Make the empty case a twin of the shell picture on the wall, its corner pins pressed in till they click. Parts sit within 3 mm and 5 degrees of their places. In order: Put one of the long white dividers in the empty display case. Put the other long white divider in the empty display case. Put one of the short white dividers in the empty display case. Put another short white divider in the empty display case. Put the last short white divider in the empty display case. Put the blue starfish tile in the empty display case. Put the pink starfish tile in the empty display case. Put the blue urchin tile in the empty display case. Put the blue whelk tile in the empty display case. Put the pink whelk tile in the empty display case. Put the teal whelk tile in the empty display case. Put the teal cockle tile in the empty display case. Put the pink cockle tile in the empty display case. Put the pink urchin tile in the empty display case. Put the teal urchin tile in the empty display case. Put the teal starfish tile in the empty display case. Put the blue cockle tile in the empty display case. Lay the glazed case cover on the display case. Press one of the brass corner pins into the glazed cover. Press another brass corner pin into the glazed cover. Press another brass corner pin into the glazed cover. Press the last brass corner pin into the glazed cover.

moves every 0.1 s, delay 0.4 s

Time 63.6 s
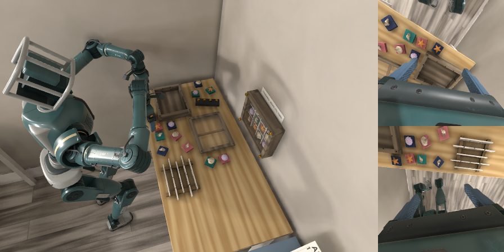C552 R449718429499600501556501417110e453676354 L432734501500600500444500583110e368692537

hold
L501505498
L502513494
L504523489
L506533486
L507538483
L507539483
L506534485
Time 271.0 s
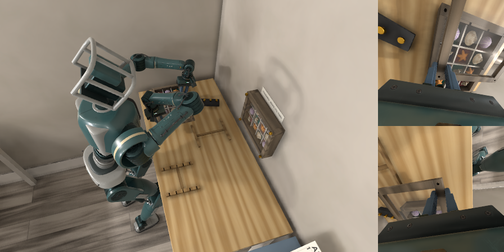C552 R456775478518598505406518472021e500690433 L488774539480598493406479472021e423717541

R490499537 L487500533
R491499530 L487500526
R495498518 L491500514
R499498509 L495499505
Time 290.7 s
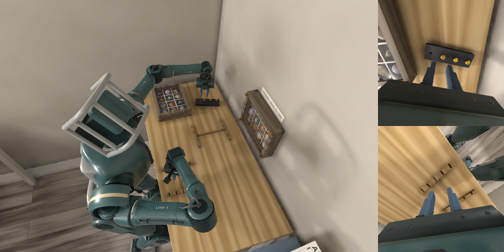C552 R486768380501600500403501524031e509689312 L523776532499600499600501496027e452715510

hold
L500500500500499500500
hold
hold
L501508500
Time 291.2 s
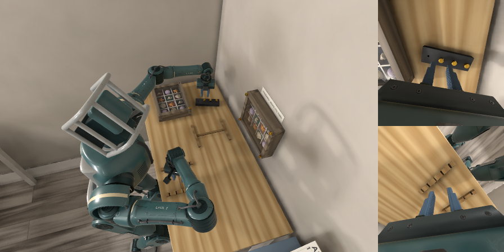C552 R486768380501600500403501524031e509689312 L523776533500600500600500496027e452715510

L501515500
L500520500
L500519500
L499516500
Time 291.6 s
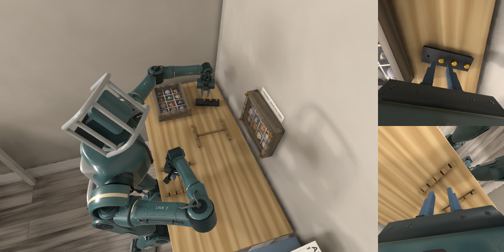C552 R486768380501600500403501524031e509689312 L523777533500600500600500497027e452716510

L500511500
L500506500
hold
hold
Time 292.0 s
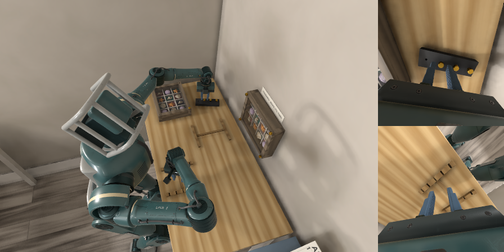C552 R486768380501600500403501524031e509689312 L523785533500600500600500497027e453718509

L500499500500500500473
hold
hold
hold
hold
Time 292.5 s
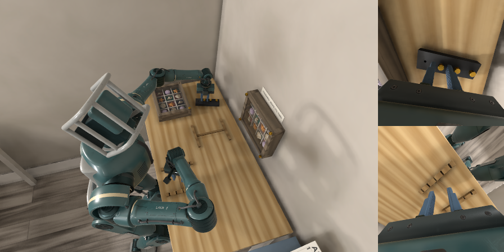C552 R486768380501600500403501524031e509689312 L523786533500600500600500497027e453719509

hold
hold
hold
L500487500
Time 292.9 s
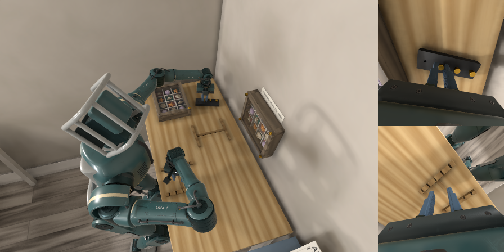C552 R486768380501600500403501524031e509689312 L523786533500600500600500497013e453719509

L499473500
L496457498500501500500
L490452494500502500500
L474463486500506500500
L458481478500509500500
L448494473499511500500
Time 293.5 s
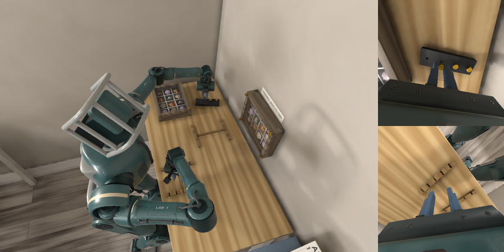C552 R486768380501600500403501524031e509689312 L523776532500600500600500496013e451716510

L445499471499512501500
L445502471499512501500
L445502471499512501500
L445502472499512501500
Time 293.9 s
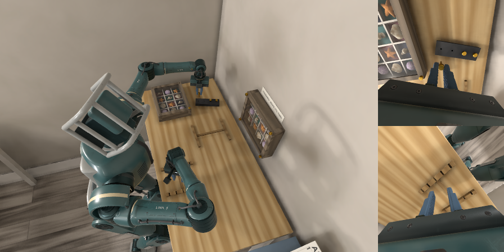C552 R486768380501600500403501524031e509689312 L508766525501600501599499485013e433711515

L446502471499512501500e449490490
L446502471499512501500e448490485
L446501471499513500500e449488480
L445502472500513501500e449488476
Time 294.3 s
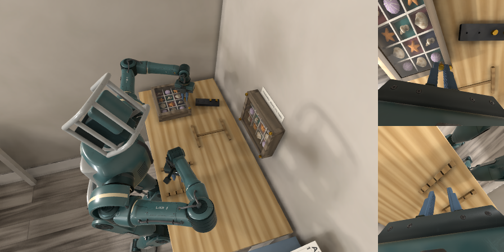C552 R486768380501600500403501524031e509689312 L486766513500600501595500468013e411705513

L450502473500511500500e451488473
L462508479499508500500e464492477
L476512487499505501500
L489509494499503501500
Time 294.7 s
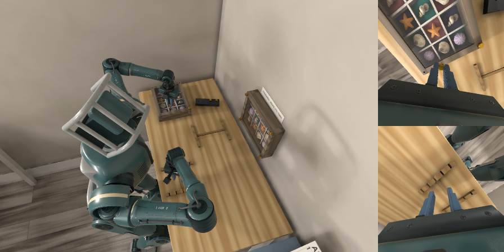C552 R486768380501600500403501524031e509689312 L464766501500600502588500452013e389700505

hold
hold
hold
hold
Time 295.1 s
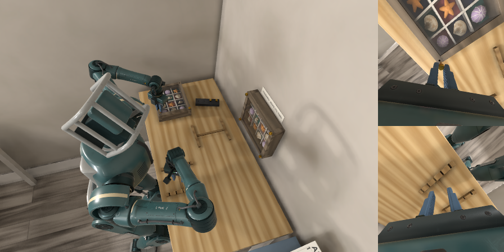C552 R486768380501600500403501524031e509689312 L452770495500600501583501445013e379698498

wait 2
L500504501
L499507501
L499507500
L499506500
L500506500
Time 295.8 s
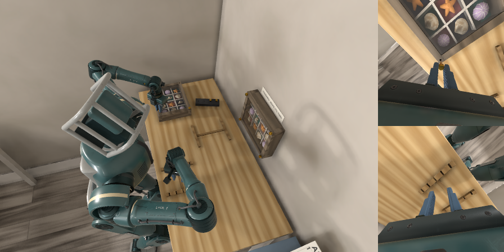C552 R486768380501600500403501524031e509689312 L452771495500600501583500445013e380698498

L500506500
L501505500
L501504499
L500504500
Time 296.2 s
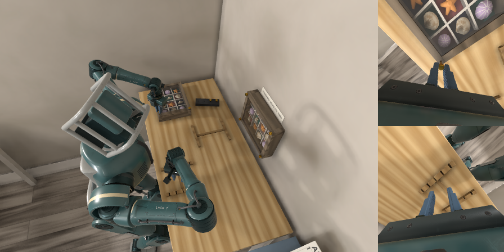C552 R486768380501600500403501524031e509689312 L452774495500600501583500445013e380698499

L500504500
hold
L500503500
hold
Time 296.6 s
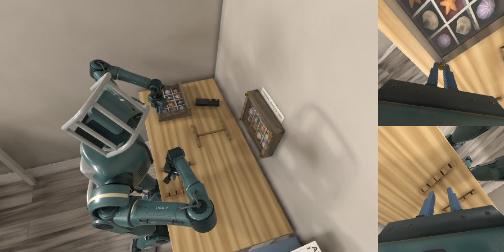C552 R486768380501600500403501524031e509689312 L452775495500600501583501445013e381698499

hold
L500503500
L500506500
L500507500
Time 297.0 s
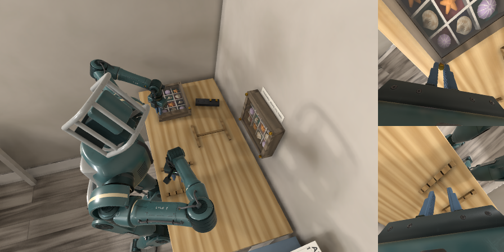C552 R486768380501600500403501524031e509689312 L452776495500600501583501445013e381698500

L500507500
L500509500
L500510500
L500510500
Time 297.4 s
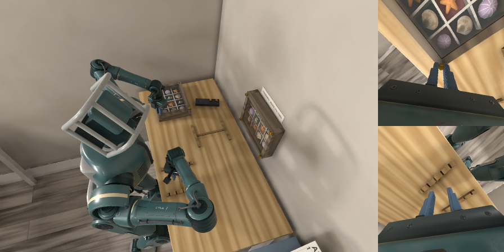C552 R486768380501600500403501524031e509689312 L452777495500600501583501445013e382698500

L500509500
L500509500
L500510500
hold
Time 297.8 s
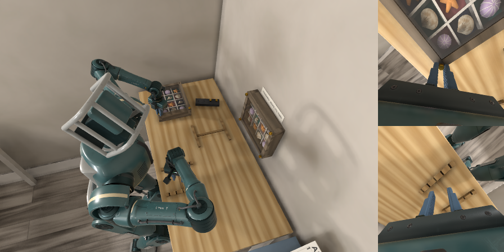C552 R486768380501600500403501524031e509689312 L452779495500600501583501445014e382698500

hold
hold
L501506500
L501505500
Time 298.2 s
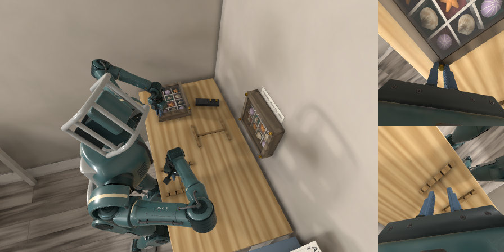C552 R486768380501600500403501524031e509689312 L452780495500600501583501445013e383698501

L501502500
L501500500e499504500
L501499500
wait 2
L501500500500500500510
L501501500
hold
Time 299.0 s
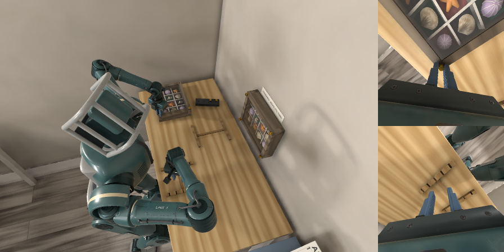C552 R486768380501600500403501524031e509689312 L452780495500600501583501445013e382699501

hold
hold
L501488500
L505477502500502500503
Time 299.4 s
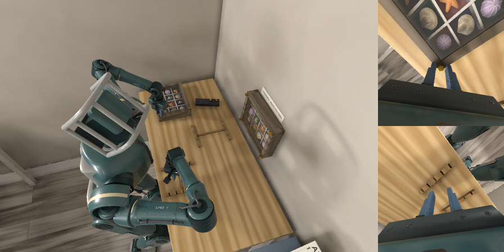C552 R486768380501600500403501524031e509689312 L453780495500600501583501445023e383699501

L521477510500512500500
L539485519500522500500
L551493524499528500500
L554498524499529500500e550514523
L555501524500529500500e551516520
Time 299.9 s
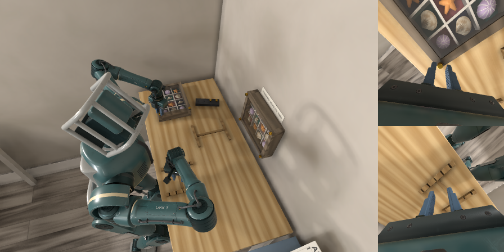C552 R486768380501600500403501524031e509689312 L454774495500600501582501443027e384699502

L555501525501530500500
L555500526501530499500
L554502526500530499500
L555502526500530499500
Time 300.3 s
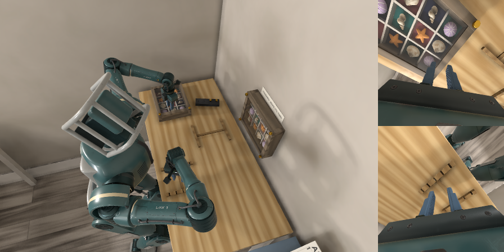C552 R486768380501600500403501524031e509689312 L475771505500600500553500415026e404704511

L555502526501530499500
L555501526501530499500
L554501526501530499500
L552501525501528499500e557507485
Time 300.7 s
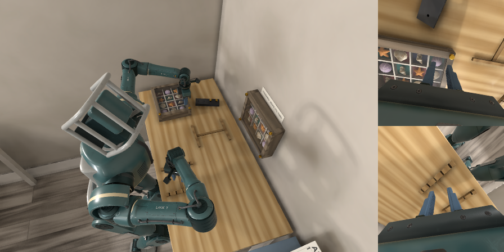C552 R486768380501600500403501524031e509689312 L500771517500600499508499400026e426709515

L549503524501527499500e559504480
L537508519502520499500
L522515512502512499500
L509513506502505499500
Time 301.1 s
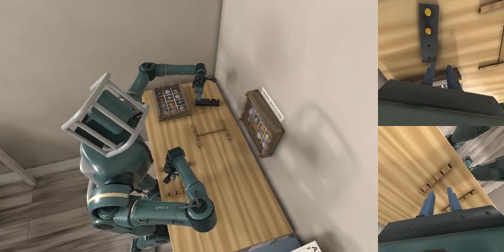C552 R486768380501600500403501524031e509689312 L522772527500600498466498406026e449714511

L502507503501502500500
hold
hold
hold
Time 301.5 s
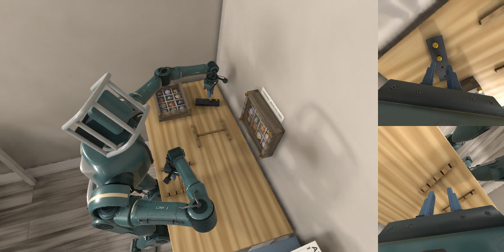C552 R486768380501600500403501524031e509689312 L533776532500600498448499415026e463716505

hold
hold
hold
hold
L501500501
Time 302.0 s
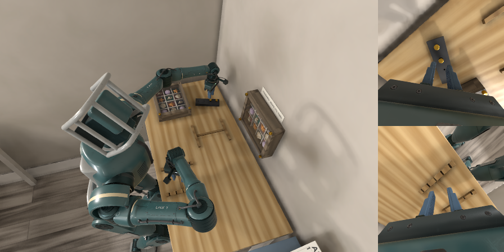C552 R486768380501600500403501524031e509689312 L533777533500600499447499415026e464716505

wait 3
L500507500
L500515500
L500520500
L500519500
L500515500
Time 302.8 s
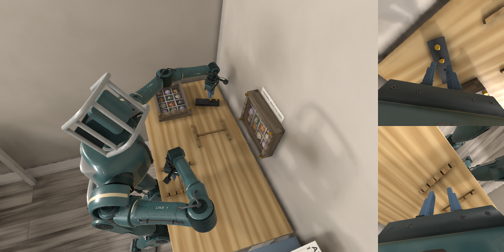C552 R486768380501600500403501524031e509689312 L533777533500600499447499415026e464716504

L500510500
L500505500
hold
hold
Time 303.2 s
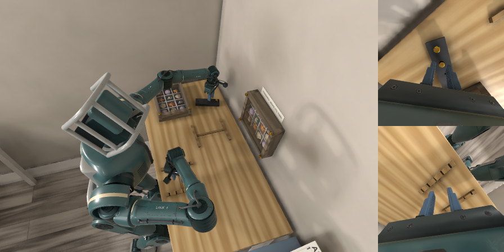C552 R486768380501600500403501524031e509689312 L533784533500600499447499415026e465719503

L500500500500500500474
hold
hold
hold
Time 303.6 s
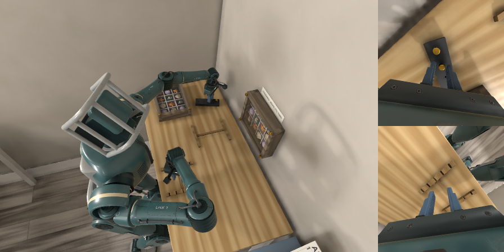C552 R486768380501600500403501524031e509689312 L533786533500600499447499415026e465720503

hold
hold
L500488500
L500474500
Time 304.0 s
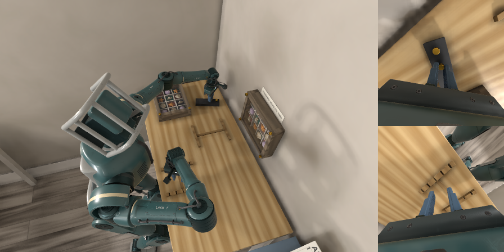C552 R486768380501600500403501524031e509689312 L533786533500600499447499415014e465720503

L498459502
L493454505500502500500
L479463515500507500500
L464478525500511500500
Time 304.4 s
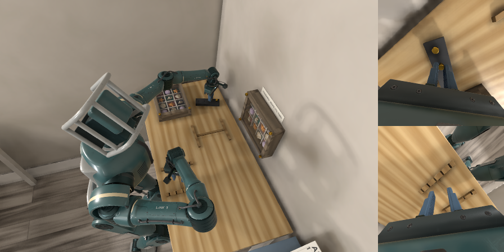C552 R486768380501600500403501524031e509689312 L533781533500600499447499415014e465718504

L455491531500513500500
L453498532499514500500
L453501532499514501500
L453501533500514500500
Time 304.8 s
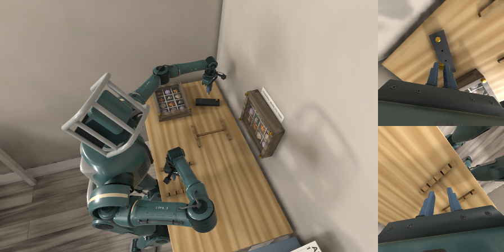C552 R486768380501600500403501524031e509689312 L523766540501600499438500421014e456712509

L453501533500515500500
L452501533500515500500
L453501532500514500500
L456503530501513500500
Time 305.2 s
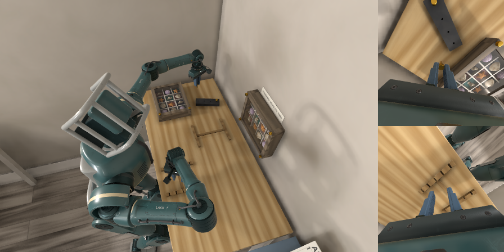C552 R486768380501600500403501524031e509689312 L506766552501600498425500434014e441711513

L468507523501510501500
L480512514500506501500
L492509506
L497504502
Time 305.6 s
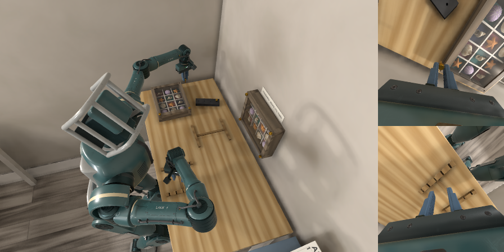C552 R486768380501600500403501524031e509689312 L484767566501600499412500452014e430710515

hold
hold
hold
hold
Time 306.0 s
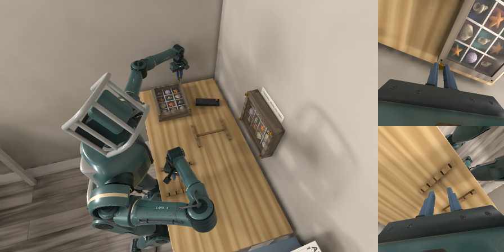C552 R486768380501600500403501524031e509689312 L481770568500600498411500455014e429710515

hold
L500503500
L500505499
L500506499
L500505500
L499506500
L499506500
